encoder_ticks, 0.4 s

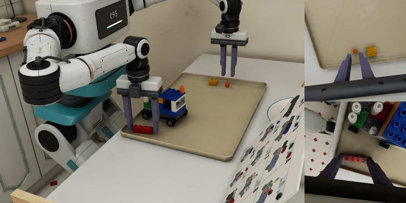R joints 84 55 -89 132 -95 89 -19, 327 -197 776, 0 0 -100, 99 10 0, 74. L joints 102 40 -106 91 99 -82 -44, 505 214 813, 0 0 -100, -100 7 0, 24. Torso joints 237. Base. Camera 744 -976 1310, -39 80 -45, 91 40 -7
3002,2678,1032,3554,963,3063,1833,74,3212,2505,846,3088,3175,1113,1542,24,237,0,0,2048

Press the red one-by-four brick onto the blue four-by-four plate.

3002,2677,1032,3554,964,3063,1838,50,3212,2505,846,3088,3175,1113,1542,24,237,0,0,2048
